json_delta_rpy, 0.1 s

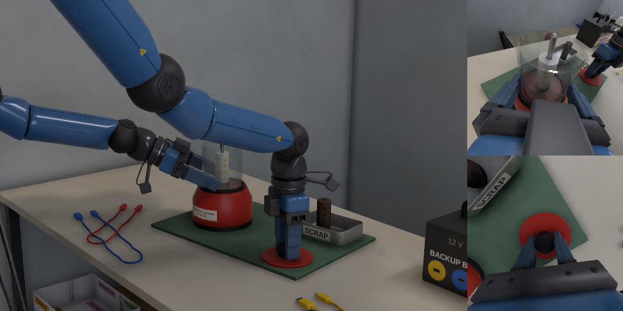R 580 -239 28, 0 0 -100, -31 -95 0, 36. L 587 16 117, 71 -57 -42, -63 -77 -1, 94. Base. Camera -302 -1194 570, 59 76 -26, 79 -61 0

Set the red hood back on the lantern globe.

{"right": {"position": {"x": 0.1, "y": 0.6, "z": 6.7}, "grip": 0.00}}
